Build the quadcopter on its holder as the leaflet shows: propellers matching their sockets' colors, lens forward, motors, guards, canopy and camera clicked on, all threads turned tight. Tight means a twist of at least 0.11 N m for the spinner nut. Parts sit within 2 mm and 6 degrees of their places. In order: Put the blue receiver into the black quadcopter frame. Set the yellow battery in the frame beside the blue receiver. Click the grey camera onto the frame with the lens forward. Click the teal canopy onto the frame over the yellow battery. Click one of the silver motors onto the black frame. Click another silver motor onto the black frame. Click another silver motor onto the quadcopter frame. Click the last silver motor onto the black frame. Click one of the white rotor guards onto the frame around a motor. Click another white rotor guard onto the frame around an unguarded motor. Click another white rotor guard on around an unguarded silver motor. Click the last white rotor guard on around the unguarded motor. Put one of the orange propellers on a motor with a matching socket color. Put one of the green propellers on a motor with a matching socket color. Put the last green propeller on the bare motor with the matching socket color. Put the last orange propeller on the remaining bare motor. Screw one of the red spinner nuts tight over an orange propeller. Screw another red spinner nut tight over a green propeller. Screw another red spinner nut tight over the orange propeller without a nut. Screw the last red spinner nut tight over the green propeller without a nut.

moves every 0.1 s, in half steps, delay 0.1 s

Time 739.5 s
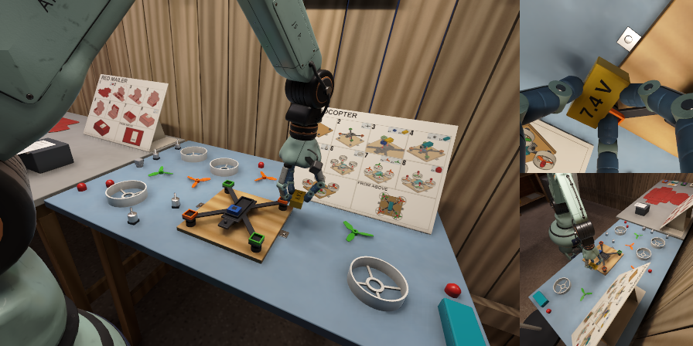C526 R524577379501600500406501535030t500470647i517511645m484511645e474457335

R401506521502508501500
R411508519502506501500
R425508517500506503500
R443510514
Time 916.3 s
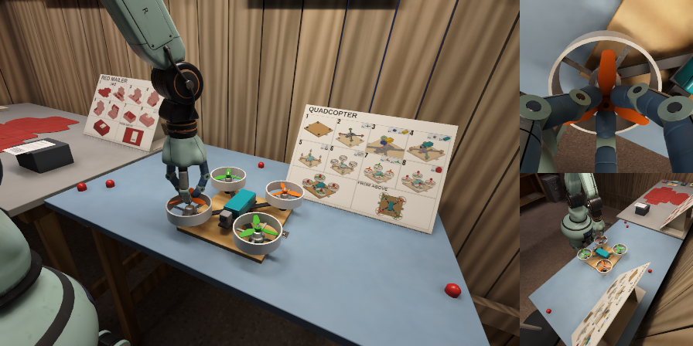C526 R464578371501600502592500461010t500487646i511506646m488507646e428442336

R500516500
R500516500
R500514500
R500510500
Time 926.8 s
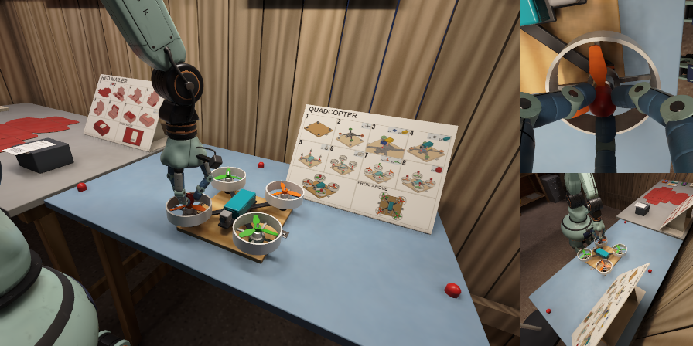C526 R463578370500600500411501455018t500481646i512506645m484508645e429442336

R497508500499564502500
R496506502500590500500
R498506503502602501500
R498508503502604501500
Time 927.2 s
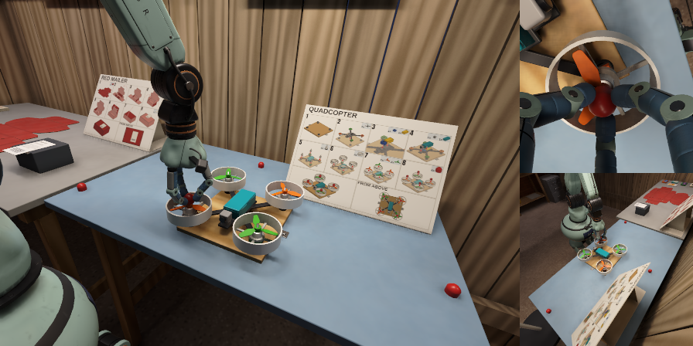C526 R463578370501600500400501498018t500481646i512506645m484508645e428442336

R498508503500604503500
R500506503500604503500t499516492i492494495
R500508503499606502500
R500508503500606500500
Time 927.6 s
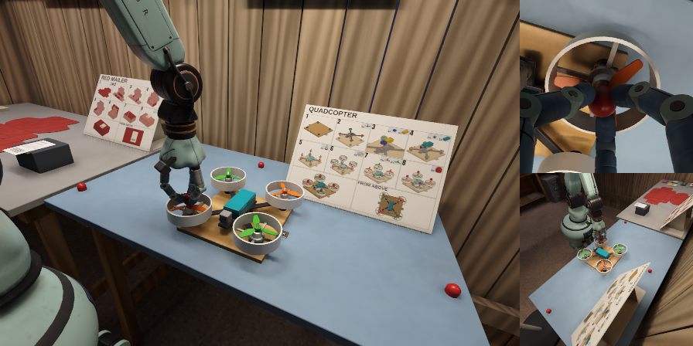C526 R463578371500600501427500569018t500481646i512506645m484508645e428442337

R500506503502604501500
R500506503502604501500
R500506503500604503500
R502506501500604503500t499516492i492494496m514484490
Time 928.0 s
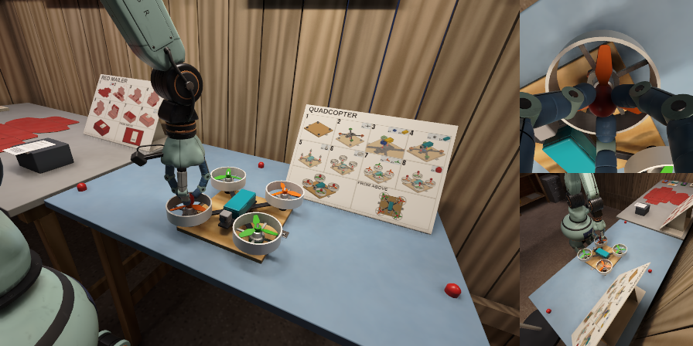C526 R463578371501600500497500600018t500482645i512506645m484509645e429443337

R502506501500602500500
R502506501500604500500
R503506500502606501500
R503506500502604501500
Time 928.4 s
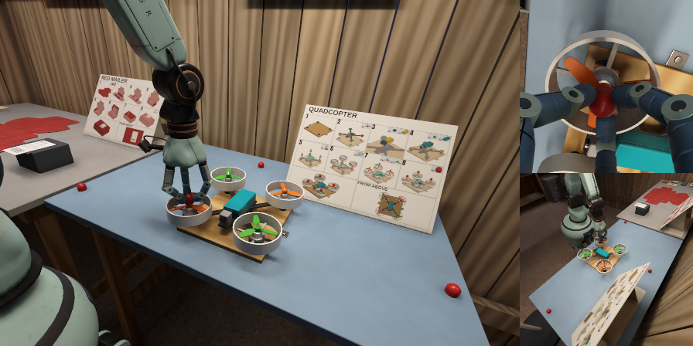C526 R463578372500600500569500572018t500482645i512506645m484509645e429443337

R503506500502604501500
R503506500500604500500
R501506498500604500500
R501506498502606501500t499516493i493495497
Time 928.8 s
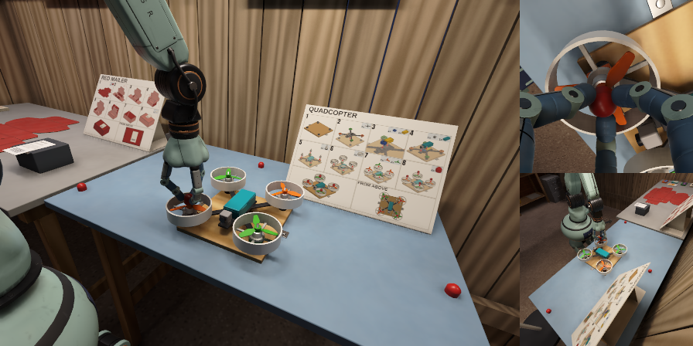C526 R464578372500600500600500503018t500482645i512506645m484509645e429443338

R502506497502604501500
R500506497500602500500
R500508497500606500500
R500508497500606500500t499516492i493494496
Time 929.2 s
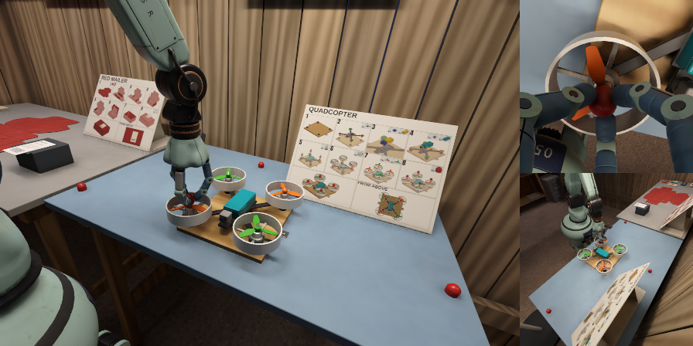C526 R464578371500600500573500432018t500482646i513507645m484509645e429443337

R498506496500604500500
R498508496500604500500
R497508498500604500500
R497506498500600500500
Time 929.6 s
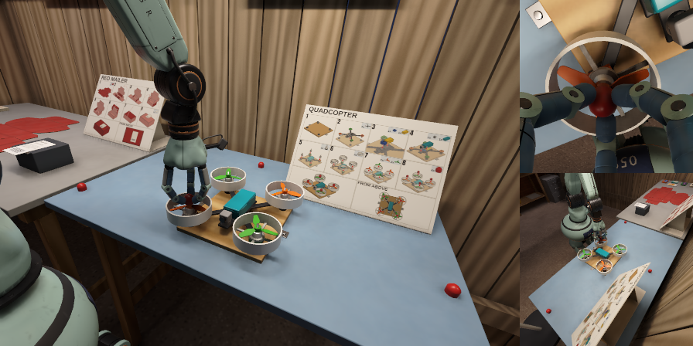C526 R464578371500600500503500400018t500482646i513506645m484509645e429443337

R497506498502584501500
R498508499499560502500
R498508499499532502500
hold
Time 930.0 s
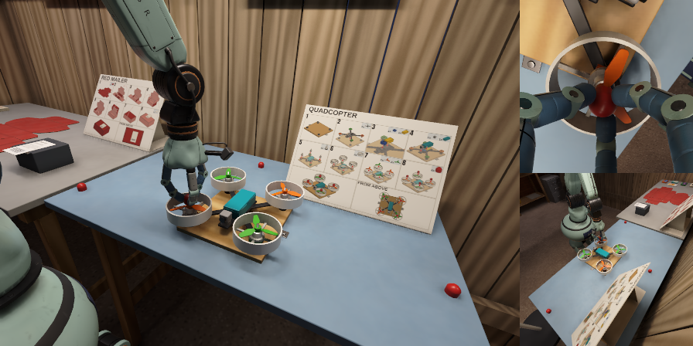C526 R464578370500600500445500416018t500482646i513506645m484509645e429443337

hold
R499506502t499512494i495496498m511488493
R499506502500498500500t500504498i498499499m504496498
R498504503500494500500t500499500i501500500m499500500
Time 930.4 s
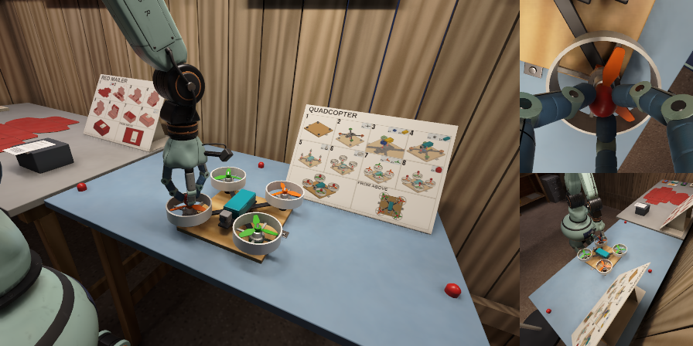C526 R464578370500600501441500419018t500482645i513507646m484509645e429443337

R496502505500482500500t500497500i502501500m497501500
R498502503498446499500
R499502502498412499500
R502500501500396500500t500501500m501500500
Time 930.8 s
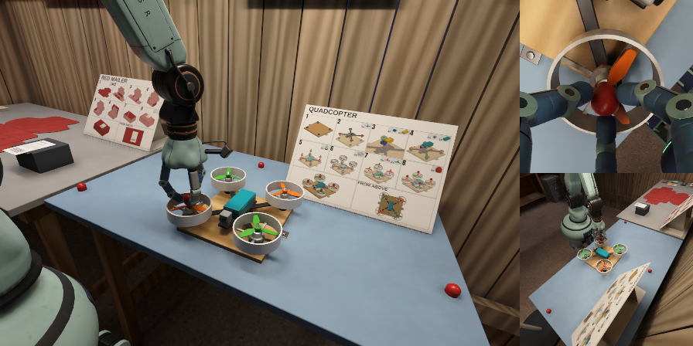C526 R463578371500600500468500405024t500479646i516509646m482510645e429443337

R502500501500394500500i499498499m501500500
R500500500500392500500
R499500502498394499500
R499500502498394499500
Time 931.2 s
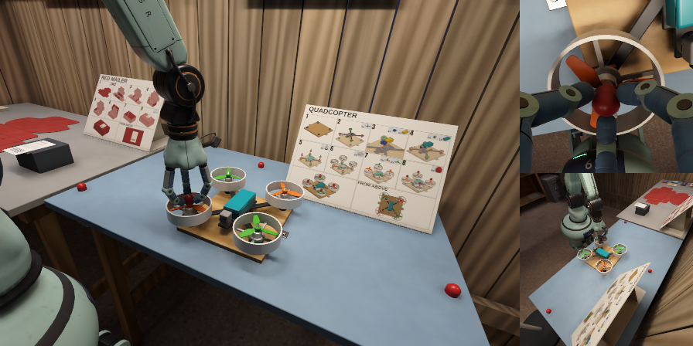C526 R464579371500600500546500411023t500480646i516509646m483510645e429443337

R500500500500394500500i498497498
R500500500500394500500
R498500499500392500500
R498500499498392499500
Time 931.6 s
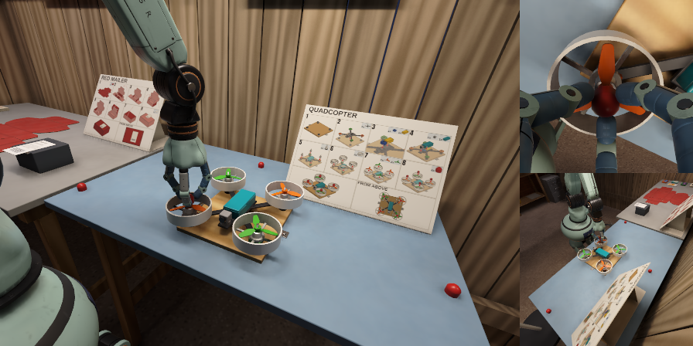C526 R464579371500600500596500473023t500480646i516508645m483510645e429443337

R500500500498392499500i498498499
R500500500500392500500
R498500499500398500500
R498500499498422499500i497497499
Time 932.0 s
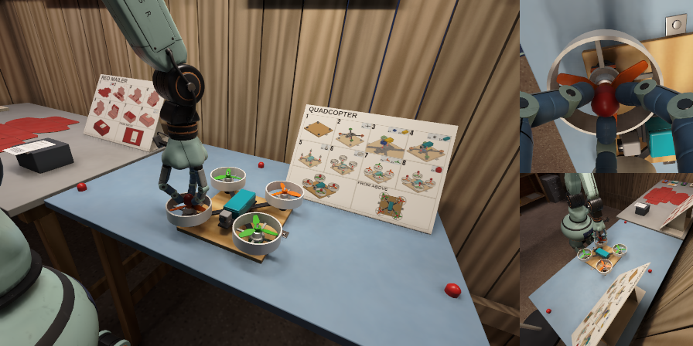C526 R464579371500600501586500551023t500480646i516508645m483510645e429443337

R500500500498450499500
R500500500499474502500
R501500498499486502500
R501500498500494500500
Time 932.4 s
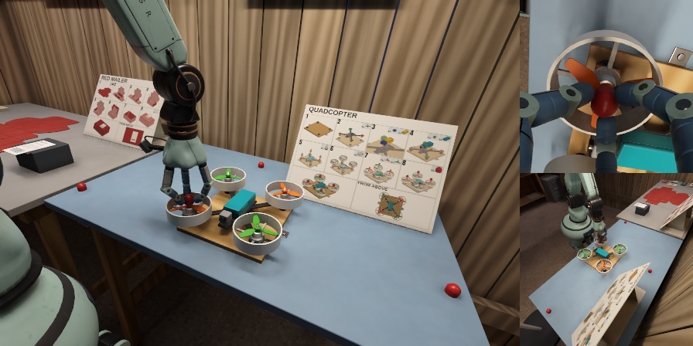C526 R463578371500600500563500577022t500480646i515508645m482510645e429443337

hold
hold
Rt500503501i502502501m502499501
R500500497500502500500
Rt500501501
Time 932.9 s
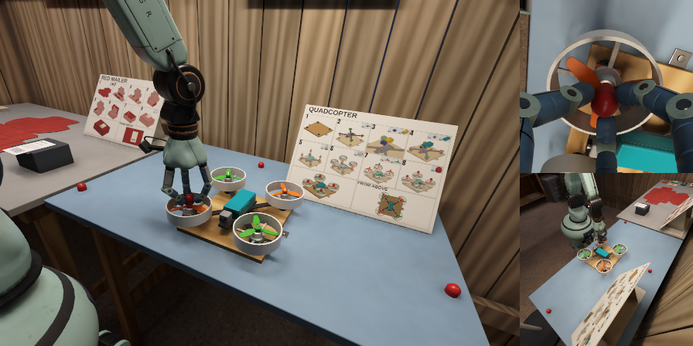C526 R463578371500600500562500578022t500481646i516509646m483510646e429443337

R500500500500502500500t500501499i497498499m501499499
R500500500500502500500t500504497i493496497m506496496
R500500500500504500500m505496497
R500500500500514500500t500505498i493497497m506496497
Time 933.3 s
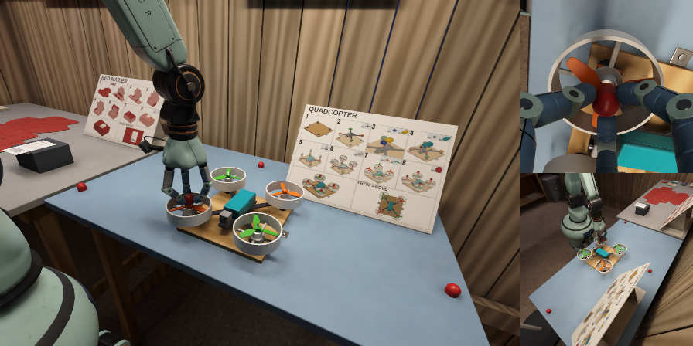C526 R463578371500600500564500577020t500482646i516509646m484510646e429443337

R500500500500528500500i493497497m506495497
R500500500500556500500
R500500500500582500500
R500502500500594500500t500505498i492497497m507495497
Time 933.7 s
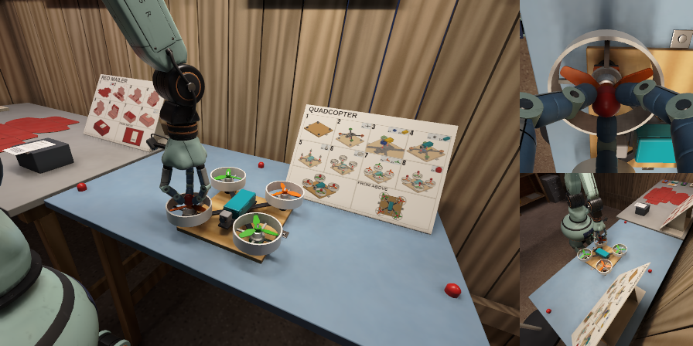C526 R463579371500600500585500553020t500482646i515508646m484510645e429443337

R500502500502598501500t500506497i491496496m508494496
R500500500502598501500t500507497i490495495m509493495
R498500499500598500500i490495495m510493495
R497502500500596500500t500507497
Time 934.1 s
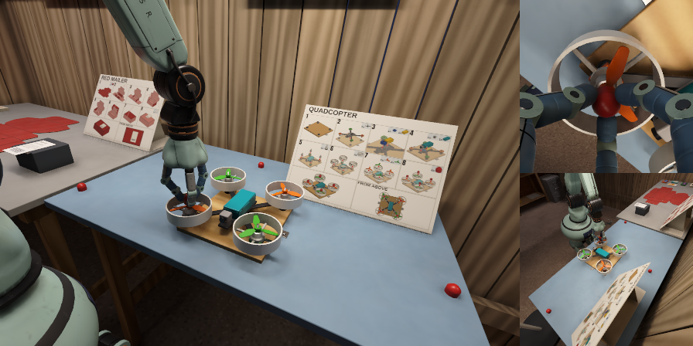C526 R464579371500600500598500482019t500483645i515508645m485509645e429443337

R500500500500596500500m509493495
R500500500500598500500i489495495
R500502500502598501500
R500500500502598501500
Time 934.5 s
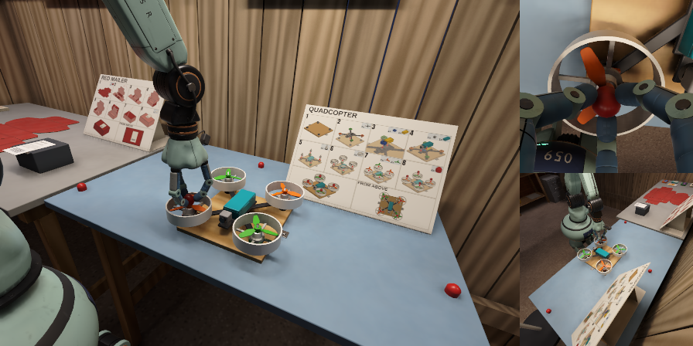C526 R464579371500600500560500420019t500483645i515508645m485509645e429443337

R500500500500598500500
R499502502500598500500
R500500500500598500500
R500500500500596500500
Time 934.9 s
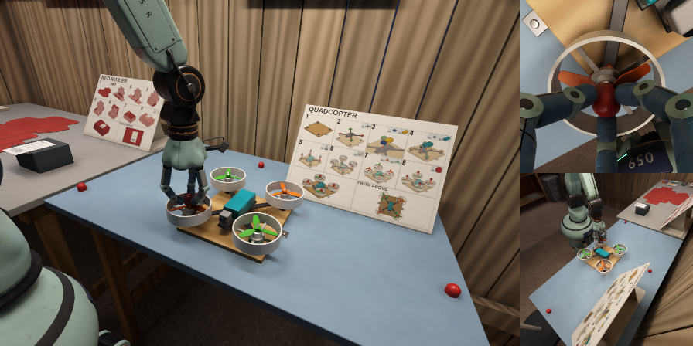C526 R464579371500600500491500400019t500483645i515508645m485509645e429443337

R500502500500590500500
R500500500500556500500
R500500500500520500500
hold
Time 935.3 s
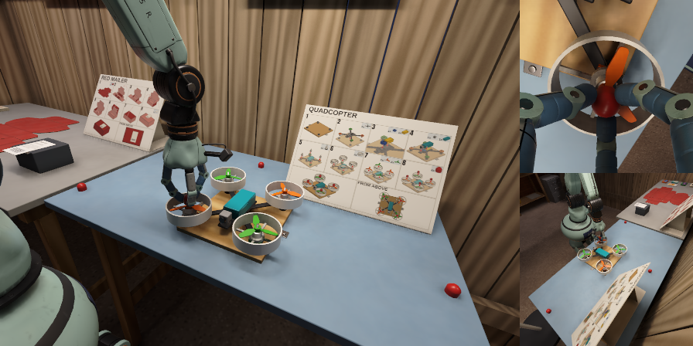C526 R464579371500600500442500419019t500483646i515508645m484509645e429443337

R500500500500500500500i489496495m509492495
Rt500506498i492497497m507494497
Rt500502499i497499499m502498499
R500500500500498500500t500499500i501500500m499501500
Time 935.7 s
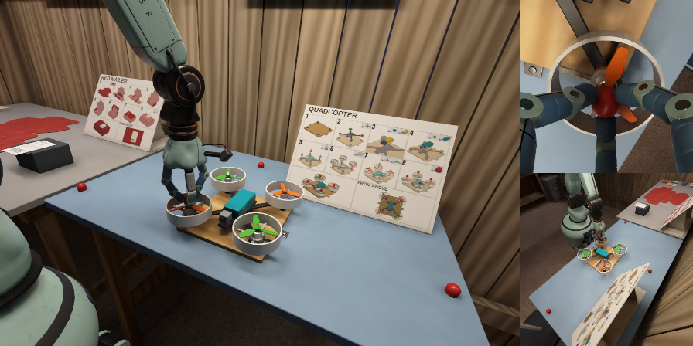C526 R464579371500600500442500419019t500482646i515508646m484509646e429443337

R500500500500492500500t500497500i502501500m498502500
R499500502500482500500
R499500502500448500500
R500500500500412500500m500499500
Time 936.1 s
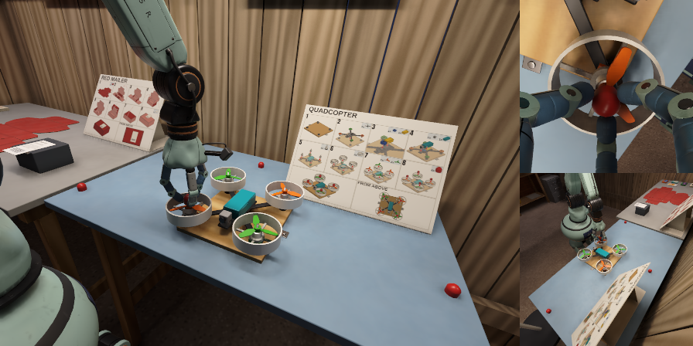C526 R463579371500600500452500412025t500479646i517509646m482511646e429443337

R500500500500398500500m500499500
R500500500500394500500
R500500500500394500500
R500500500500394500500
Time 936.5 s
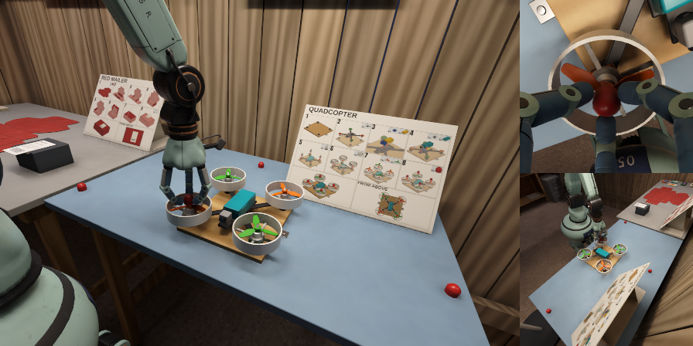C526 R463579371500600500527500404025t500479646i517510646m482510646e429443337

R500500500500396500500
R500500500498394499500
R500500500498392499500
R500500500500392500500
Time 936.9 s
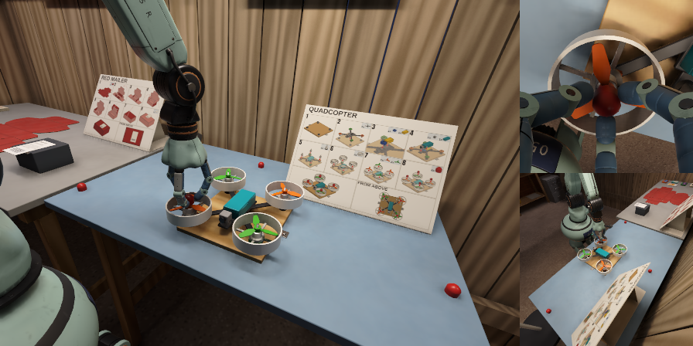C526 R463579371500600500588500453025t500479646i517510646m482510646e429443337

R500500500500394500500
R500500500500394500500
R500500500500396500500
R500500500500392500500i501501500m500501500
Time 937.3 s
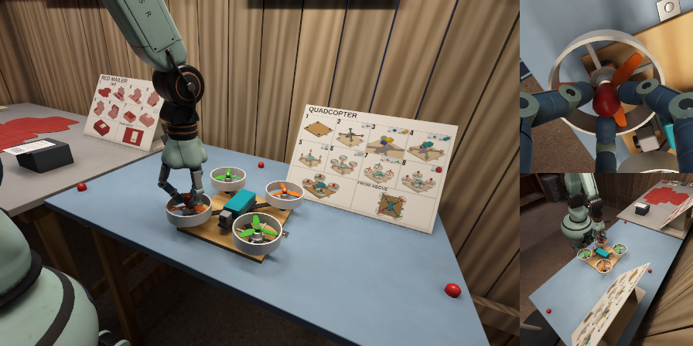C526 R463579371500600500595500531025t500479646i517509646m482510646e429443337

R500500500500392500500t500499500
R500500500498394499500i502501500m499501500
R500500500498396499500t500498501i502501501m498501501
R500500500500392500500
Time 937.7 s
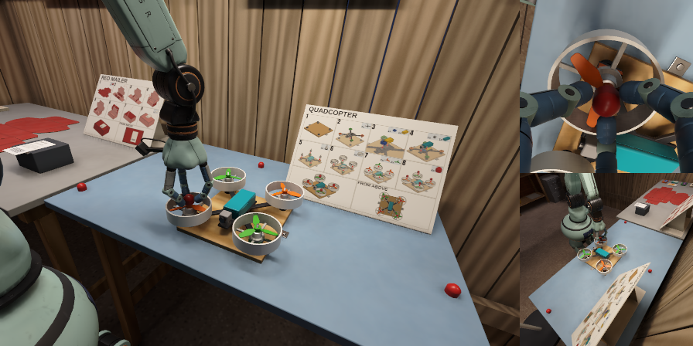C526 R463579371500600500543500590027t500478646i518510646m482511646e429443337

R500500500500394500500
R500500500498394499500
R500500500498392499500
R500500500500396500500
